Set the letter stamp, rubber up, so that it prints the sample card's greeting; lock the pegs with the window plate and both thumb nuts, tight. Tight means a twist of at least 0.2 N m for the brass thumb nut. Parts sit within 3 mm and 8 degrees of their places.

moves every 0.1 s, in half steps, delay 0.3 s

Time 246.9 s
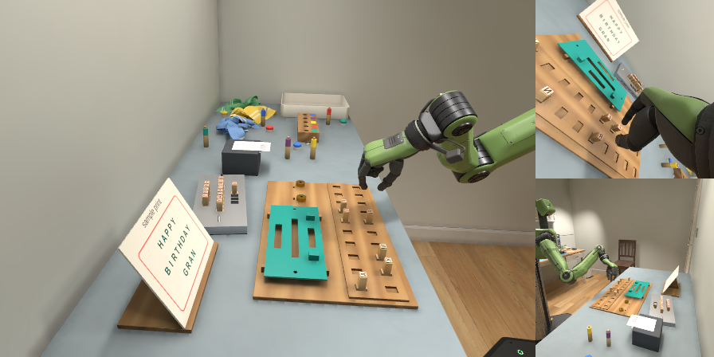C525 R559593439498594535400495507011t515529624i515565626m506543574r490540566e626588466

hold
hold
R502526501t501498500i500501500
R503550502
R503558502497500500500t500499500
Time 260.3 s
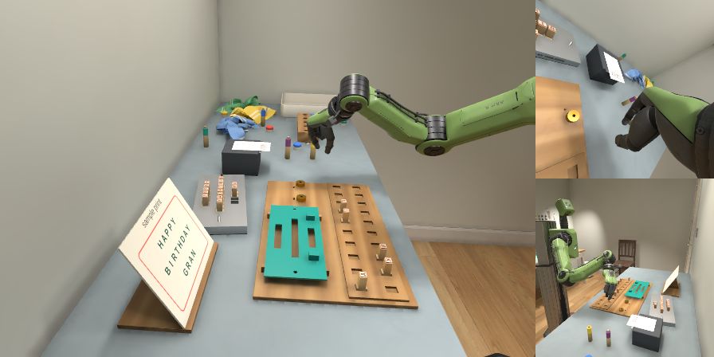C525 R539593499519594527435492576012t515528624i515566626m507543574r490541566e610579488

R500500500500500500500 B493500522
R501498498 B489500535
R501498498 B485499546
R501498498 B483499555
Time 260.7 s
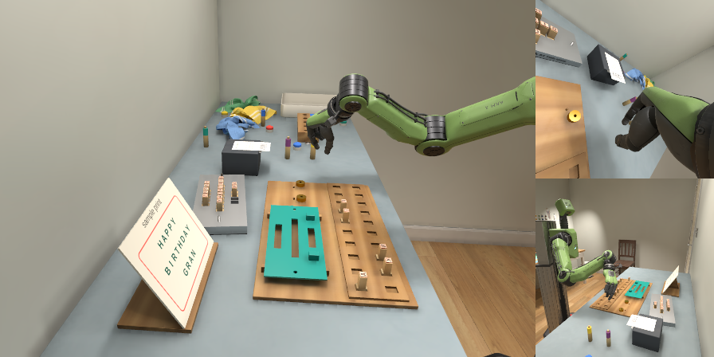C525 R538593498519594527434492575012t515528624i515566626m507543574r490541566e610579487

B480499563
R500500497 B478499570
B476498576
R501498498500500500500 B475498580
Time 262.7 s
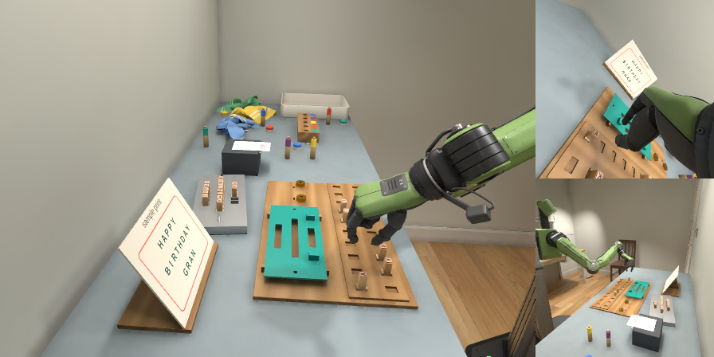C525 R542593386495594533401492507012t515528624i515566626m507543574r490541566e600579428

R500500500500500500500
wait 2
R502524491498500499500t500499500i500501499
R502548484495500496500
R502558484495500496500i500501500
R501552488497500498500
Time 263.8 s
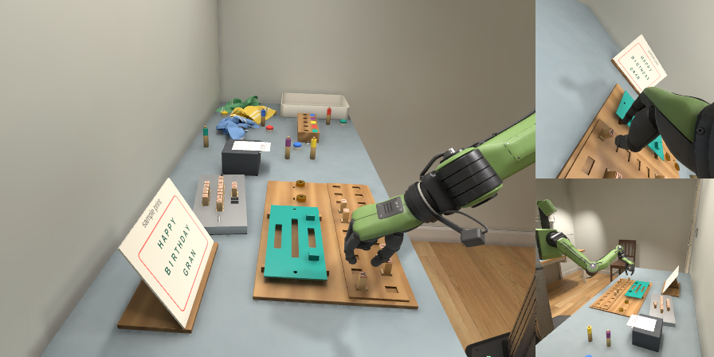C525 R542604383498595530400495508013t515527624i515567625m507544574r490541566e603583428

R500512500
hold
hold
hold
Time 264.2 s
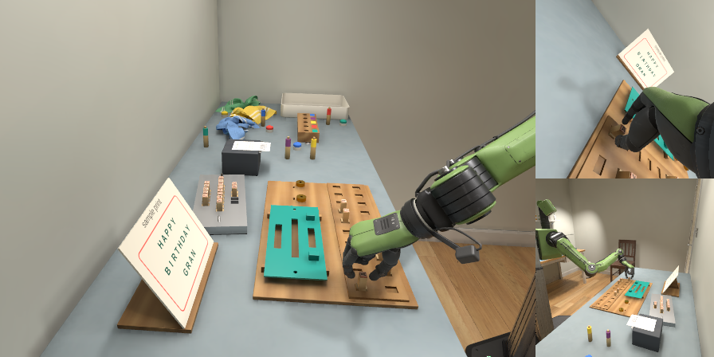C525 R542610383498596529400496507013t515527624i515567626m507544574r490541566e604585429

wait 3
Rt500506500i500494500
hold
Rt500505500i501494500
Rt500505500i501494500
Rt500504500i501494500
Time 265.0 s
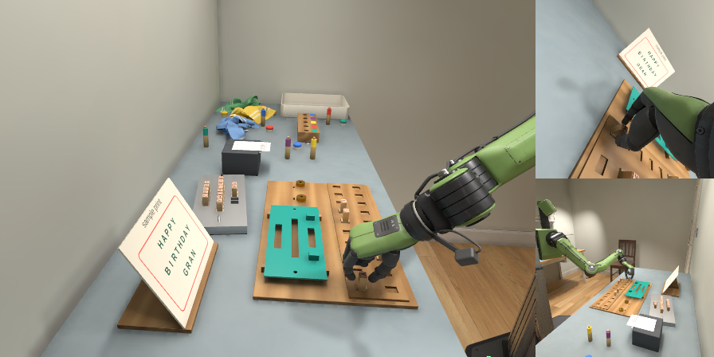C525 R542611383498596529400496507009t515530624i515564626m507544574r490541566e605585429

Rt500501499i500498499
R500500500500500500500t501506498i501493498
Rt502512496i502489496m500500497r500500497
Rt502515495i503486495
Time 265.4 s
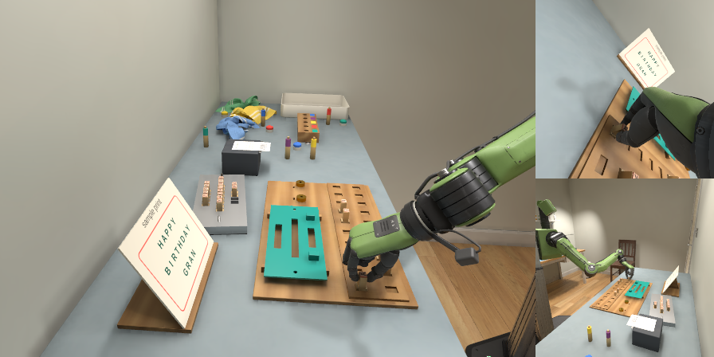C525 R542611383498596529400496507003t515533625i516558626m507544574r490541566e605585429

Rm500500497r500500497
R501490498t501515495i501486494m500500497r500500497
R500472497500498503500i501485494m500500497
R500452497m500500497r500501497
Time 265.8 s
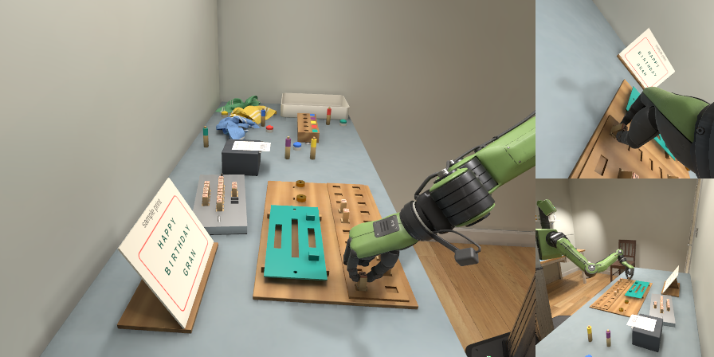C525 R542611383498596529400496507001t515535624i517557626m507544571r490541563e605585429

R501434498502498504500
R500422500502498504500m500500497r500501497
R500414500501498506500
R491428488500492503500t502514496i502486495m500500497r500501498
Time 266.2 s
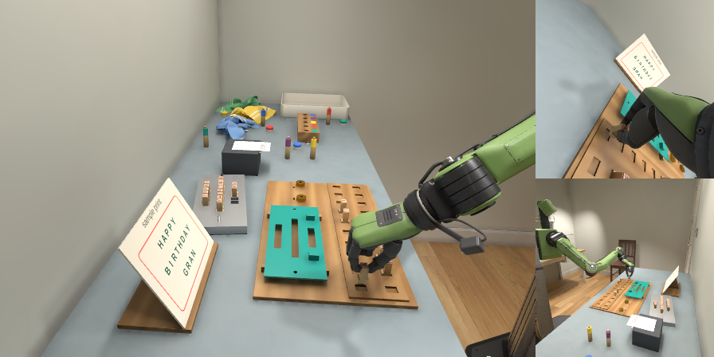C525 R542604383496596529400494507001t515535624i516557625m507544568r490541559e603584428

R471464465500482497500
R458492447498476493500
R454502439498474493500m500501499
R458500437496472495500
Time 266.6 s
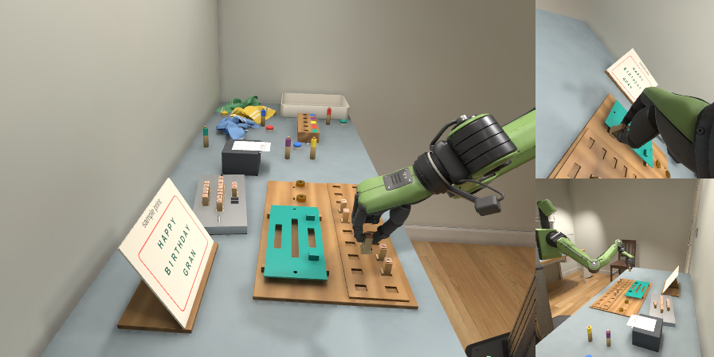C525 R540588381492595529400492502001t515535624i516557625m507544564r490542557e599578426

R460500437497472498500
R466500433497470498500
R468500430497470500500
R471502427496470502500
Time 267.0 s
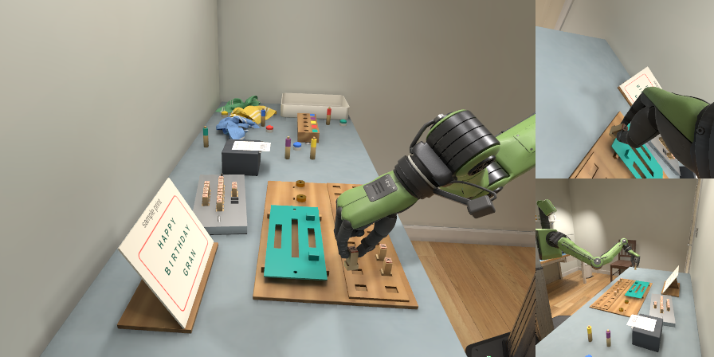C525 R531588369492596526402497483001t515535624i516557626m507545563r490543556e599575414

R473502426498470503500
R479500426498470503500
R484500422498470506500
R488502420498468509500
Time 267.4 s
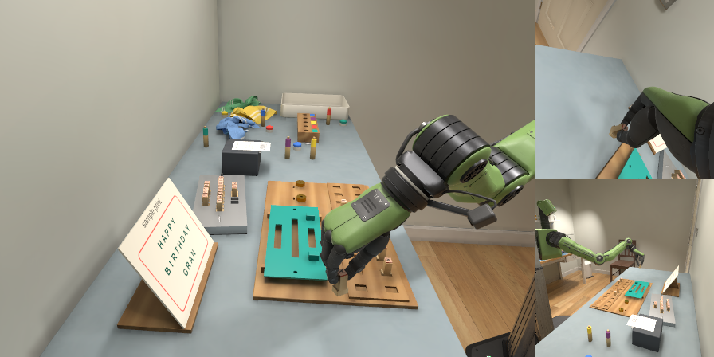C525 R524588354488597523407497463001t515535624i516557626m507545563r490543556e599571403

R491502417498468509500
R495500418498470509500
R501500417499470512500
R503500434500476510500
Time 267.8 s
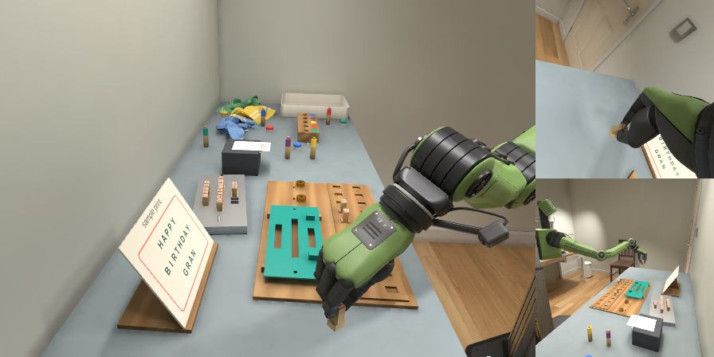C525 R520588338479596518418493443001t515535624i516557626m507545563r490543556e601565393

R501500466499488504500
R500500490499496502500
hold
hold
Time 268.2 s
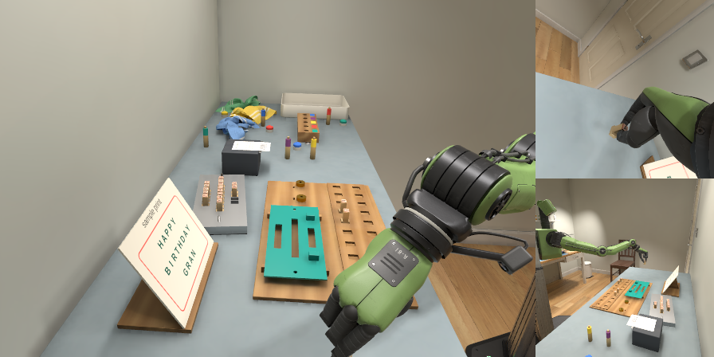C525 R520588324471595513431489429001t515535624i516557626m507545563r490543556e603558384

R501500498 B501500497
B503500489
B507500477
R498500503 B511500464
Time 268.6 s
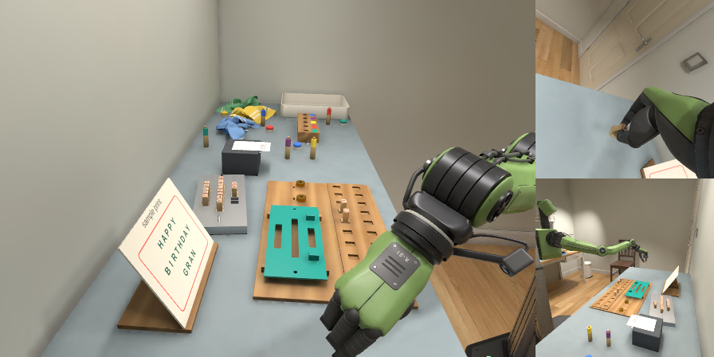C525 R520588323470595513431488428001t515535624i516557626m507545563r490543556e603557383

B514499452
B517499442
R498500503 B519499435
R499500502500500500500 B522499429
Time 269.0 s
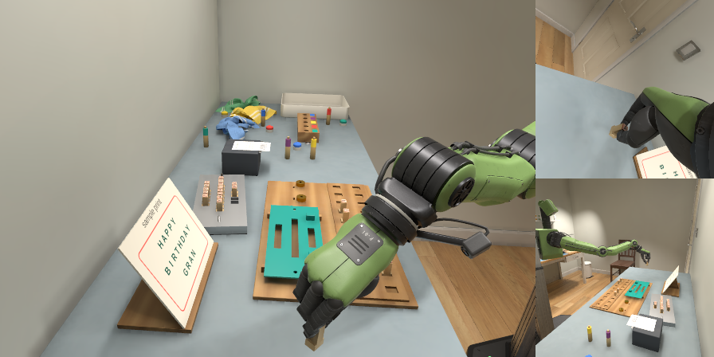C525 R511588336471595515426488434001t515535624i516557626m507545563r490543556e600557388

B523498423
R500500500 B524498420
B524498421
B523498424
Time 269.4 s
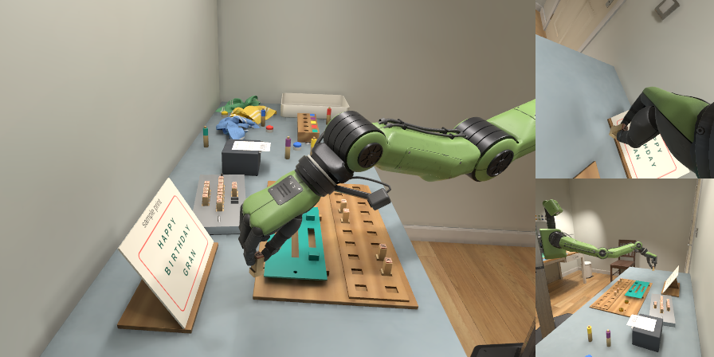C525 R493588371475595521414488450001t515535624i516557626m507545563r490543556e591557403

B522498427
B521498432
B518499440
Rt503514495 B515499449
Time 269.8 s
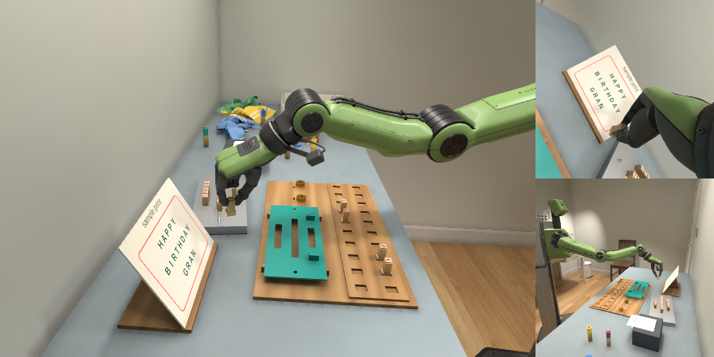C525 R481588416480595526405488471001t515535624i516557626m507545563r490543556e583557425

B512499459
R501498498 B509499470
B505500483
R502498494
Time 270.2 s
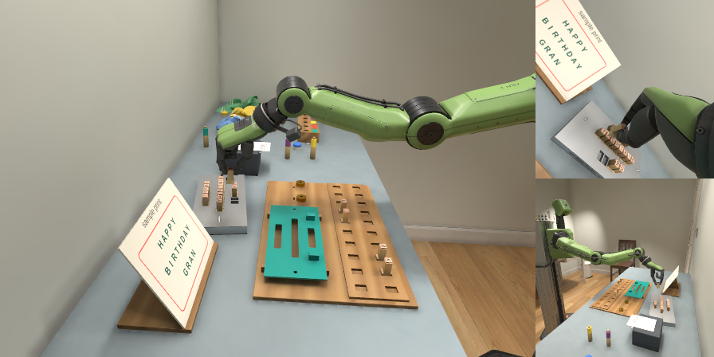C525 R479588450485595529401488487001t515535624i516558626m507545563r490543556e581557442

hold
hold
hold
hold
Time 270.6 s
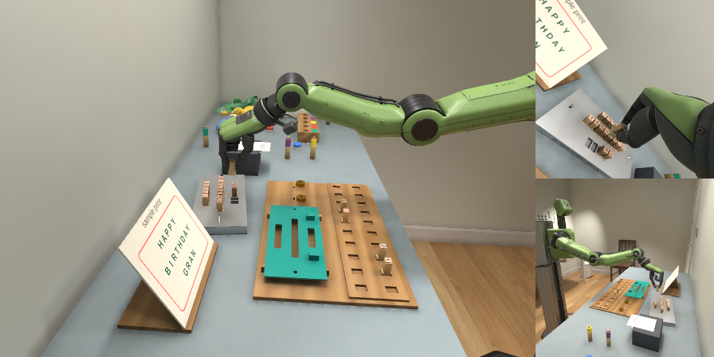C525 R479588457486595529401488491001t516535624i516558626m507545563r490543556e581557448

hold
R500500500
hold
hold
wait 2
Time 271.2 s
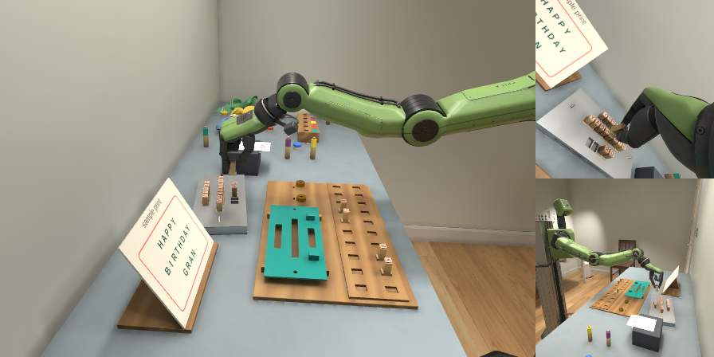C525 R479588458486595529401488491001t516535624i516558626m507545563r490543556e581557448

hold
R503524515500502500500
R505546529502506501500
R505560526500506500500
R502556517499504502500
R501548506499502502500
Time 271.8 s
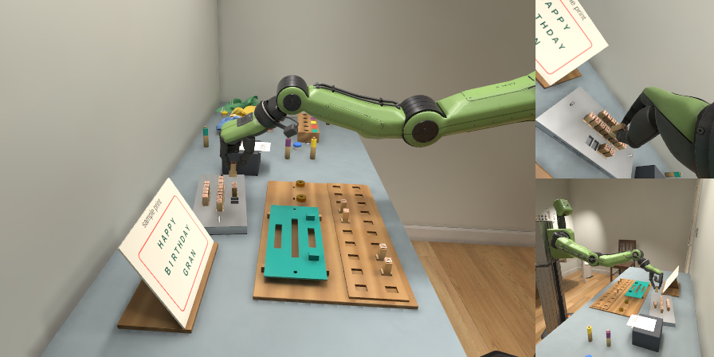C525 R480592460487594530401488493001t516535624i516558626m507545563r490543556e582558448

R502542501
R501532498
R500526500
R500514500498500499500
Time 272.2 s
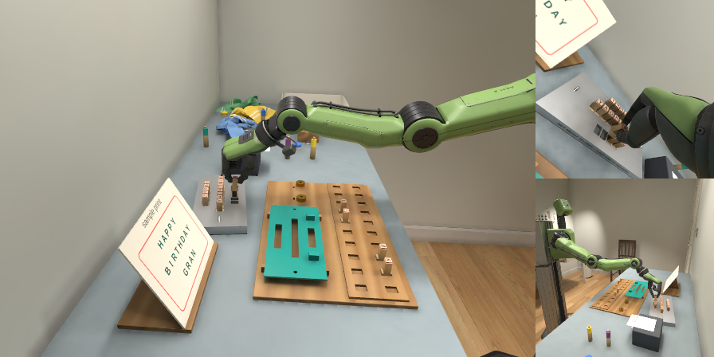C525 R480603463487595530401487495001t516535624i516558626m507545563r490543556e583562450

Rt501514496
hold
hold
hold
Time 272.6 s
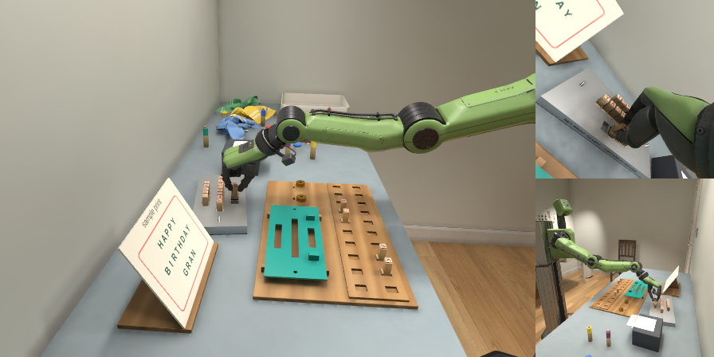C525 R480607463487595529401488495001t516535624i516558626m507545563r490543556e583562449

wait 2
R500500500500500503500
R498502499
R500504500
R500504500
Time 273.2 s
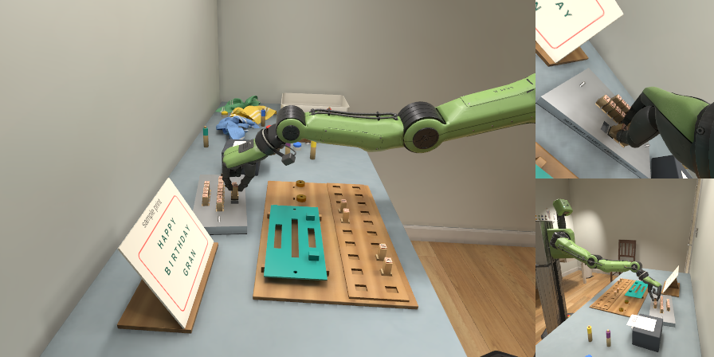C525 R480607463487595529401488495001t515535624i516558626m507545563r490543556e583562449

hold
R503504500
R503504500
R500508500
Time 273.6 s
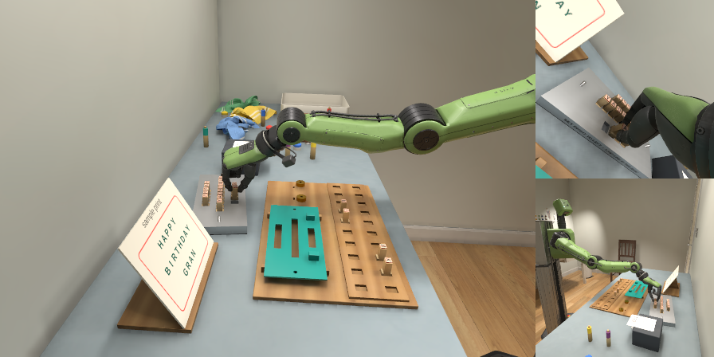C525 R480608463486595529401487495001t515535624i516558626m507545563r490543556e584563449

R497508500
R497508500
R497506500
R498502499500500500500
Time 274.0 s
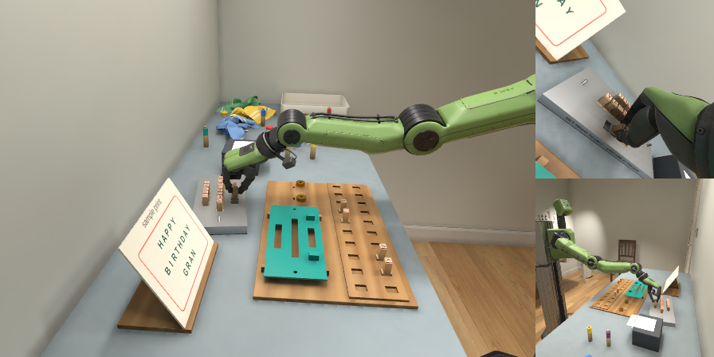C525 R480609463486595529401487495001t515535624i516558626m507545563r490543556e584563449

hold
hold
Rt501511496i502489496
Rt500504499i500496499
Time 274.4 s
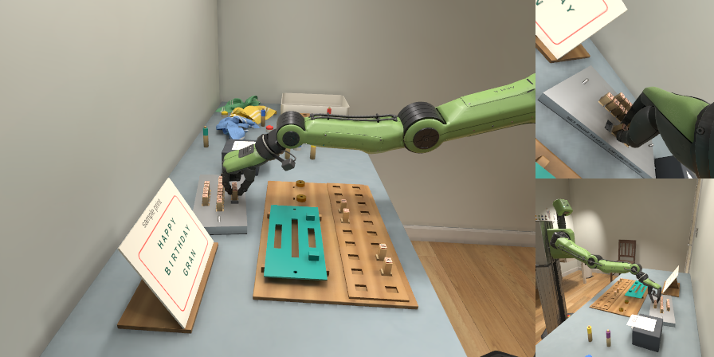C525 R480610463486595529401487495001t515535624i516557626m507545563r490543556e583562449

Rt500499500i500501500
R499498502t500498500i500502500
R500484500t500497500i499503500
R500468500t500496500i499504500
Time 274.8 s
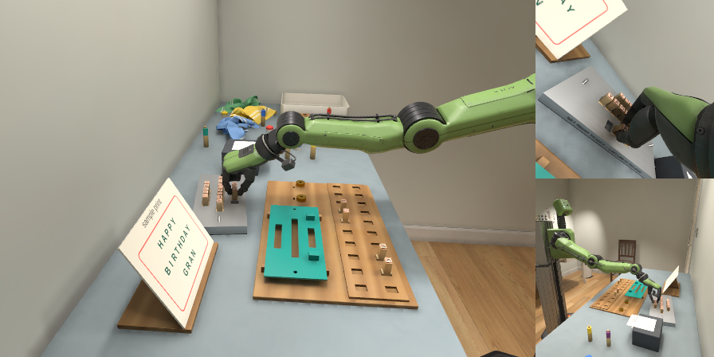C525 R480610463486595529401487495003t515534625i516558626m507545563r490543556e583562449

R504450501498504499500t500496500i499506500m500498503r500498504
R510440503496510499500i500504500m500498505r500499505
R526446505493516500500m499499507r500499505
R544460509494518498500r500499505
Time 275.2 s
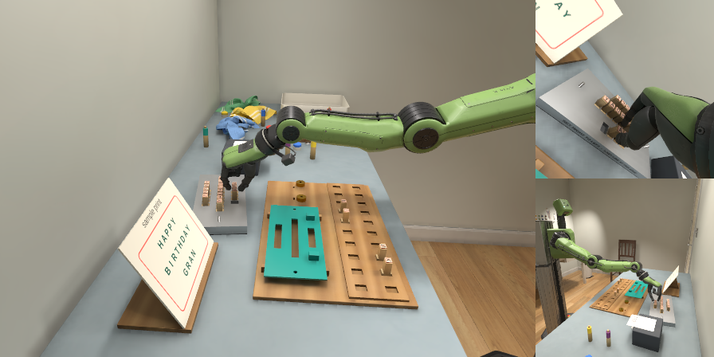C525 R480606463486595529401487496009t515530625i515562626m507545563r490543556e583562449

R560472511495522496500m500500503r500499504
R570480514494524498500m500500502r500499503
R582488515495528496500m500500502r500500502
R591494517494530495500m500500502
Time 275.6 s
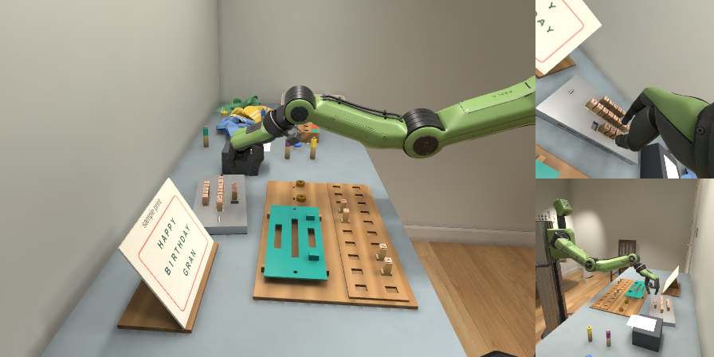C525 R486595464490596526401488508011t515528625i515566626m506543570r490540564e586566453

R598498517494534495500m500500502
R599500519496534495500m500501502
R599500519498534493500
R597500519498534493500
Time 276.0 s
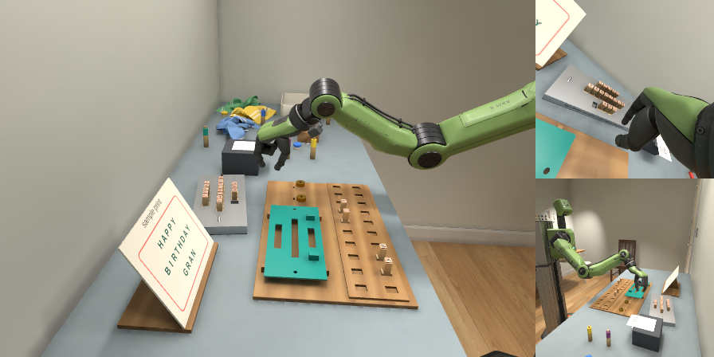C525 R504593467497597524405490528011t514528625i515566626m506543573r490540566e594577461

R589502518500532493500
R576502516500526493500
R547500508500516493500
R518500503
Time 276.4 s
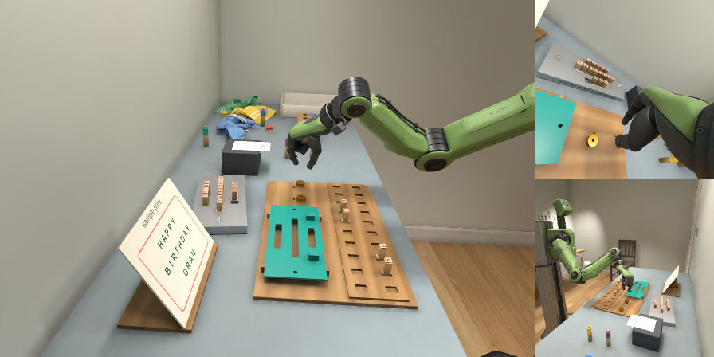C525 R525593471505598522414493550012t514528625i515565626m506544574r490540566e603583471

hold
hold
B500500501
B496500507
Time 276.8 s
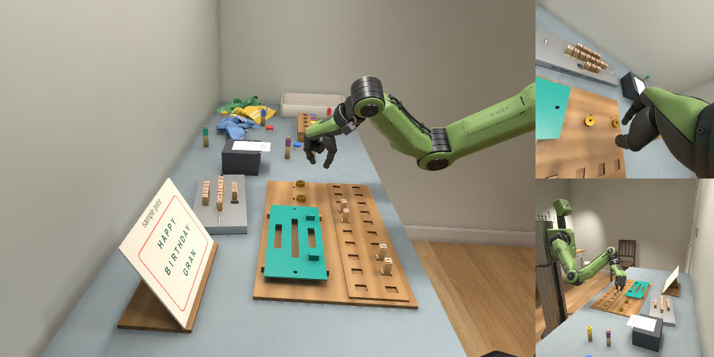C525 R533593472510597521419495558012t514528625i515565626m506544574r490540566e606584475

B489500520
B480499536
B473499550
R502498497 B467498559
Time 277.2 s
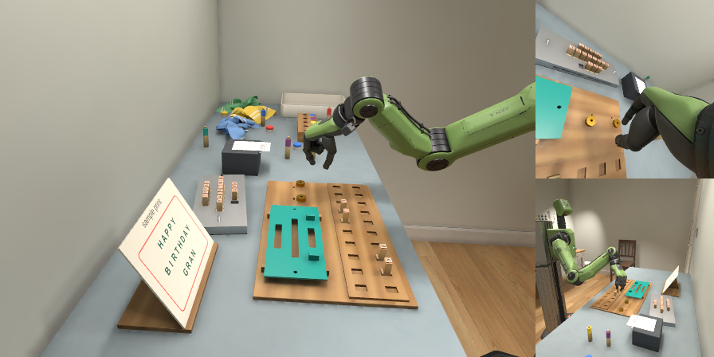C525 R533593470510597521418496558012t514528625i515565626m506544574r490540566e606584474

B462498568
B458497574
B457497576
B458497575
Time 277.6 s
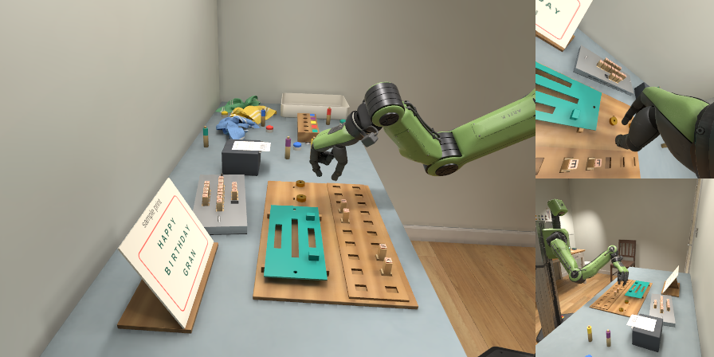C525 R536593450507597523410496544012t514528625i515565626m506544574r490540566e607584466

R498500499 B460497570
B464498564
B469498554
R500500500 B476499543
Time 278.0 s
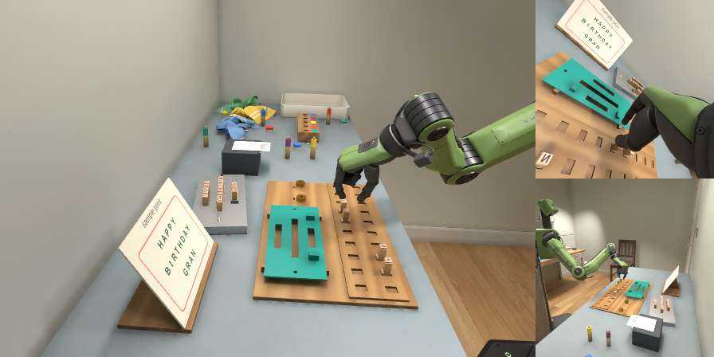C525 R546593423502597524403496524012t514528625i515565626m506544574r490540566e611584454

B483499530
R497502500 B492499514
R497502500
hold
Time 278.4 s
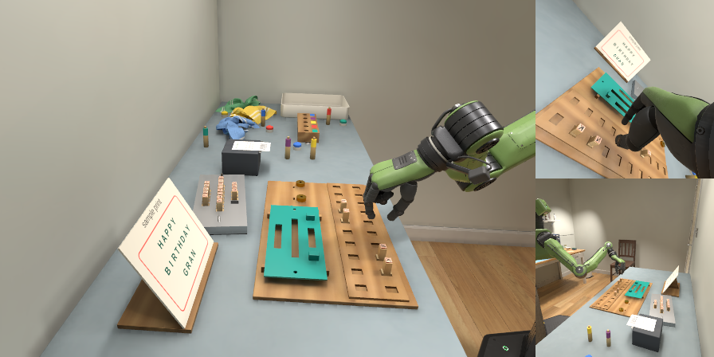C525 R555593406498597523400496509012t514528625i515565626m506544574r490540566e616584446

hold
hold
B500500500
hold
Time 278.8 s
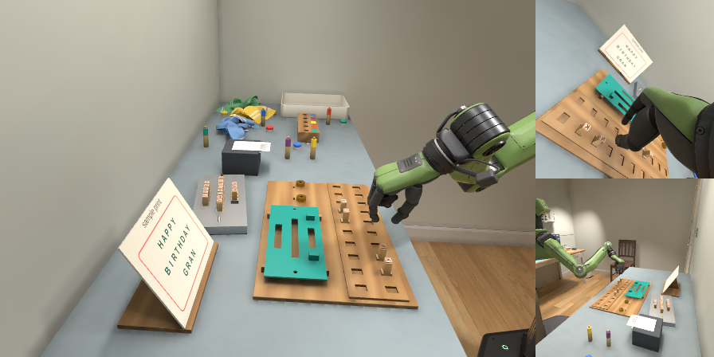C525 R556593405498597524400496508012t514528625i515565626m506544574r490540566e617584445

hold
R503524500t501499500i500501500
R506550502
R506560502t500499500
R504552501497500500500
